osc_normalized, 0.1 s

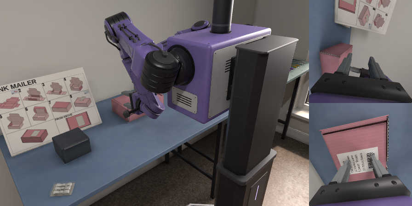R 555 -36 88, 3 0 -100, -100 0 -3, 62. L 455 125 152, 99 -1 -16, 16 -1 99, 50. Base. Camera -419 670 650, 69 -56 -46, -65 -76 -3

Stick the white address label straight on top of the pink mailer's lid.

[-0.015, -0.055, 0.089, 0.000, 0.000, 0.000, -0.32, 0.000, 0.000, 0.000, 0.000, 0.000, 0.000, -0.07, 0.000, 0.000, 0.000]
